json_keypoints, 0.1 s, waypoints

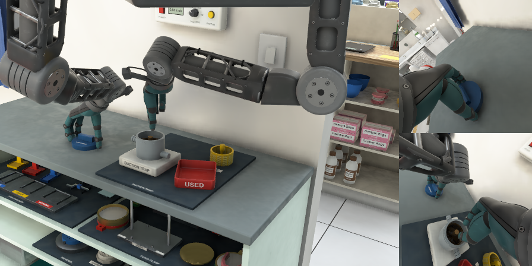R 334 12 990, 0 0 -100, 99 -17 0, 10, tips 15 29 125, 15 65 126, 6 43 74, -10 40 66. L 530 156 876, 0 1 -100, -81 -58 -1, 78, tips 15 0 126, 20 -93 126, 4 -94 126, -12 -89 122. Base. Camera -750 298 1422, 86 -33 -38, -34 -94 4
{"right": {"points": [334.2, 12.3, 1110.2, 319.4, 14.9, 990.2, 349.2, 9.7, 990.2], "thumb": [15.1, 28.7, 124.6], "index": [15.2, 64.5, 125.5], "middle": [6.0, 43.3, 74.4], "ring": [-10.2, 39.9, 66.4]}, "left": {"points": [529.1, 155.2, 995.7, 489.6, 127.8, 875.3, 569.6, 184.9, 876.1], "thumb": [14.9, -0.4, 125.8], "index": [20.5, -93.2, 126.4], "middle": [3.8, -94.3, 125.5], "ring": [-12.2, -89.4, 121.8]}, "base": [0.0, 0.0, 0.000]}

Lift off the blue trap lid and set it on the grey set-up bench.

{"right": {"points": [334.2, 12.3, 1090.2, 319.3, 14.9, 970.2, 349.2, 9.7, 970.2], "thumb": [15.2, 27.9, 124.5], "index": [15.0, 64.7, 125.6], "middle": [5.7, 43.3, 74.2], "ring": [-10.2, 39.9, 66.3]}, "left": {"points": [530.0, 155.1, 995.4, 492.8, 130.0, 875.3, 565.8, 182.4, 875.4], "thumb": [15.1, 0.7, 125.8], "index": [20.5, -94.2, 126.4], "middle": [3.7, -95.3, 125.6], "ring": [-12.2, -90.4, 121.8]}, "base": [0.3, 0.1, 0.000]}
